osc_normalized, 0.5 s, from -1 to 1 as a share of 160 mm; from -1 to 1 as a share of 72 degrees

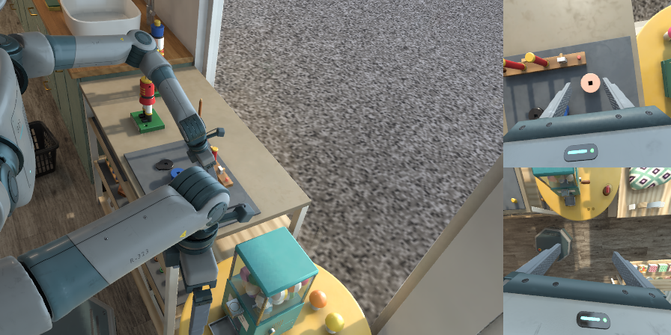R 408 -497 482, 0 0 -100, 0 -100 0, 128. L 662 156 108, 33 7 -94, 20 -98 -1, 76. Base. Camera 284 -872 1168, 35 66 -67, 93 -33 16

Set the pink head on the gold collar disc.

[-0.001, 0.003, 0.002, 0.000, 0.000, 0.000, -1.00, 0.017, -0.020, -0.078, 0.000, 0.000, 0.000, -0.19, 0.000, 0.000, 0.000]
